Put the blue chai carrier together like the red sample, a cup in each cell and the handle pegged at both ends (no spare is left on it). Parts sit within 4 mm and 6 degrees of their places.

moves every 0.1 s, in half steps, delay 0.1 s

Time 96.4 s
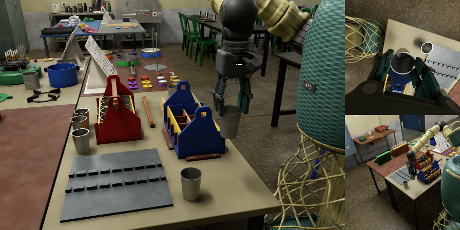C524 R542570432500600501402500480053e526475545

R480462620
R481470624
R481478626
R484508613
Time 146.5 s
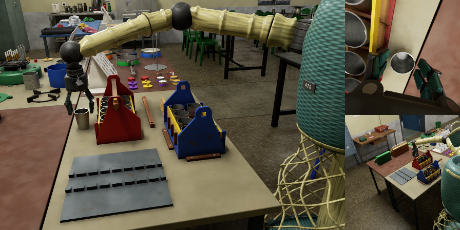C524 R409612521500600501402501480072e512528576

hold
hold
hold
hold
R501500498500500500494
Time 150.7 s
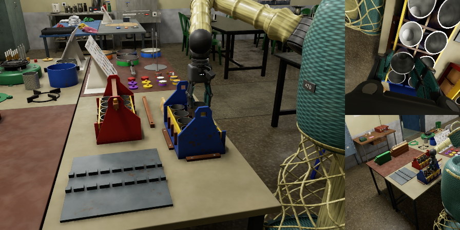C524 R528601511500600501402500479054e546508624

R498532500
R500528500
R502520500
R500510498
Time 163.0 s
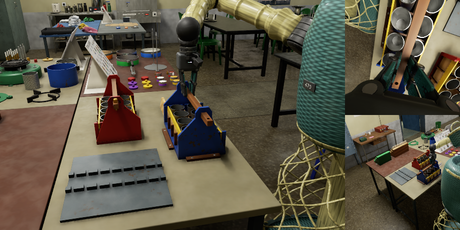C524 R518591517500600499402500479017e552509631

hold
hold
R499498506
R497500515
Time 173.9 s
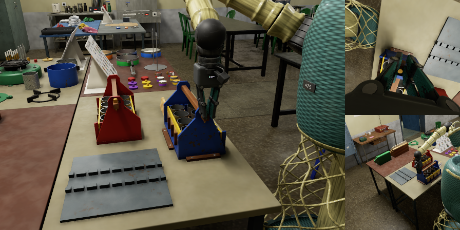C524 R531588458500600502402500479013e524486569

R500502500
hold
R500500500
hold
hold
hold
R500500500500500500511
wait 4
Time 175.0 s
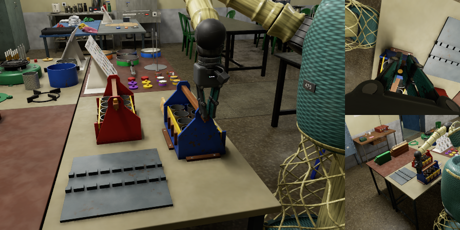C524 R531588458500600501402500479013e524486569

hold
R501498498
R501482498
R500462502
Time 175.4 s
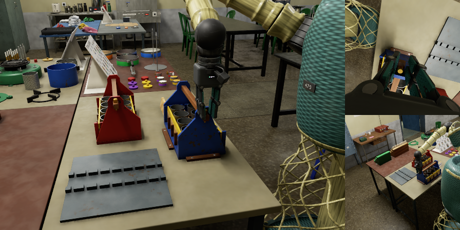C524 R531587458500600501402500479024e524486569

R499442521
R494430545
R490446579
R487474608
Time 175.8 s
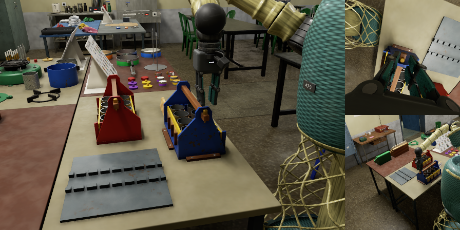C524 R530576462500600501402500479024e529481577

R485494625
R483500627
R485502627e559548626
R483500625e564556622
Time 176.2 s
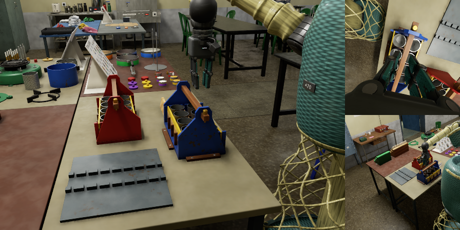C524 R527572488500600501402500479024e540486604

R483502627
R483502627
R485502627
R485504625
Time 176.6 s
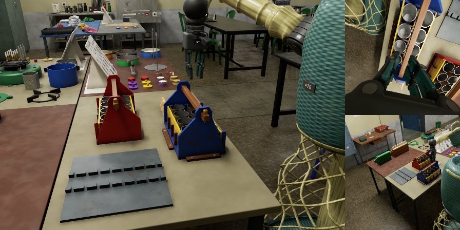C524 R523572516500600500402500479024e557500631

R483508625
R483514625
R485524625
R486532623
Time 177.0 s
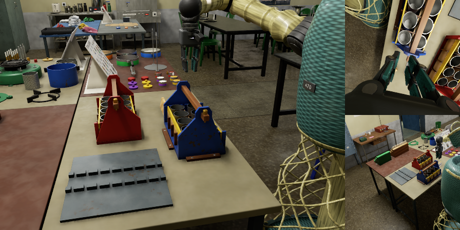C524 R520574544500600500402500479024e577517650

R485546617
R486558610
R487576598
R490592585
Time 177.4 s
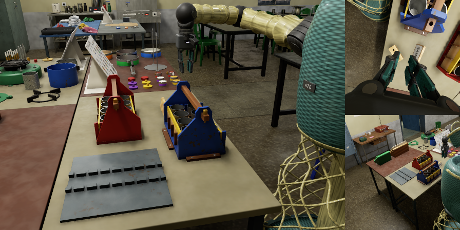C524 R517583570500600500402500479024e595538661

R492600562
R495600540
R498582519
R499558506
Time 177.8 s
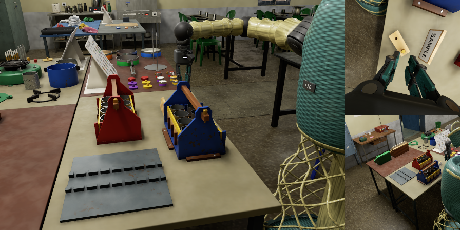C524 R515604584500600501402501479024e605551664

R500530502
hold
hold
R500500498
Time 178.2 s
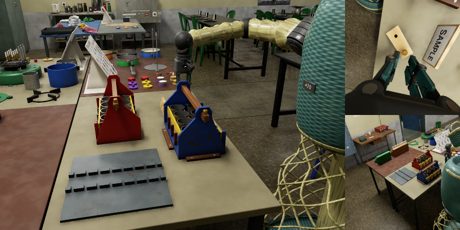C524 R515612585500600501402500479024e606552664

R500500498500500500504
R500506498
R501514498
R501522498
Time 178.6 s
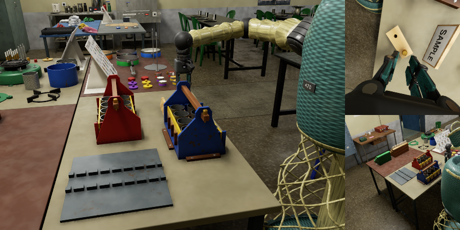C524 R515613585500600501402500479028e605551664

R500526500
R500526500
R501522498
R501514498
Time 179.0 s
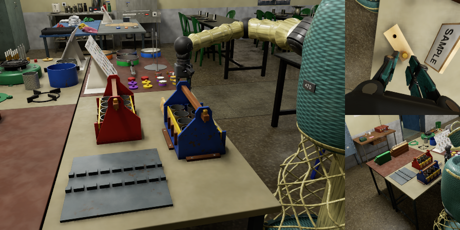C524 R515619585500600501402500479028e605551664

hold
R500498500
hold
R500498500500500500471
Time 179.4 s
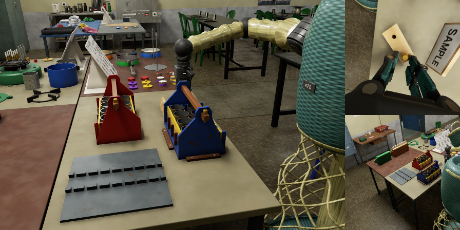C524 R515620585500600501402500479028e605551664

hold
hold
hold
hold
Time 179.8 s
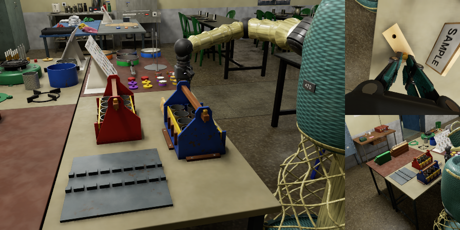C524 R515620585500600501402500479013e605551664

R501482498
R501458498
R501428494
R499406486
